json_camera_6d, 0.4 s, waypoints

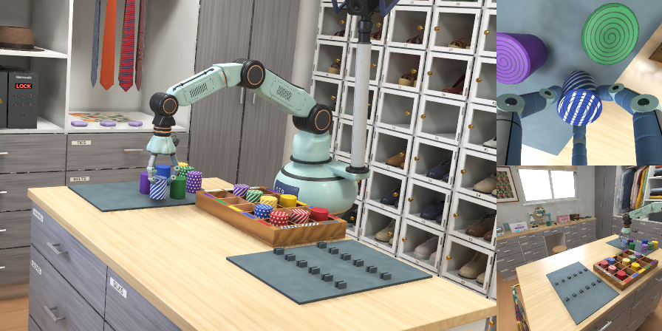R -298 45 2197, -9 97 20, 57 22 -79, 47, tips 0 -31 146, 27 16 146, -28 17 146. Base. Camera 601, 10 -97 -20
{"arm": {"position": [-0.298, 0.045, 2.197], "rotation": [0.818, -0.045, 0.573, 0.568, 0.219, -0.794], "gripper": 0.047, "thumb": [0.000, -0.031, 0.146], "index": [0.027, 0.016, 0.146], "middle": [-0.028, 0.017, 0.146]}, "base": [0.000, 0.000, 0.000]}

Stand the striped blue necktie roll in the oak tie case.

{"arm": {"position": [-0.273, -0.023, 2.176], "rotation": [0.821, -0.037, 0.569, 0.562, 0.220, -0.797], "gripper": 0.032, "thumb": [0.000, -0.010, 0.137], "index": [-0.001, -0.001, 0.131], "middle": [0.000, 0.000, 0.131]}, "base": [0.000, 0.000, 0.000]}
